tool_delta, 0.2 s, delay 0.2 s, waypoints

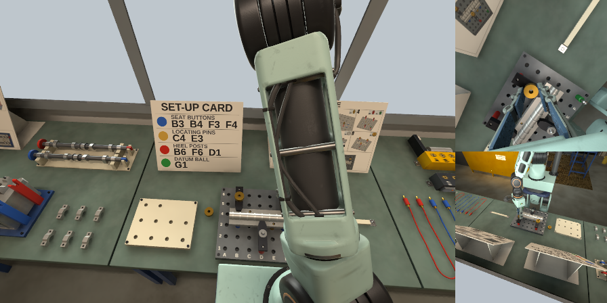R 201 679 349, 0 100 1, 69 0 -72, 33. Base. Camera 786, 0 77 63, 100 0 0

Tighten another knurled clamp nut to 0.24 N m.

R500501500500500599492 B500500500
